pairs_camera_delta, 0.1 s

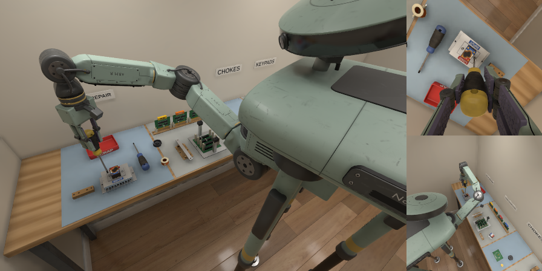R -364 18 617, -3 77 64, -39 58 -71, 31. Base. Camera 637, 3 -77 -64

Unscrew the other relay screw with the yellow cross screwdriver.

position x=+0 y=-5 z=-4 rotation rx=-0.4 ry=+19.8 rz=+16.9 grip=-31 | base forward=+0 left=+0 turn_left=+0.0
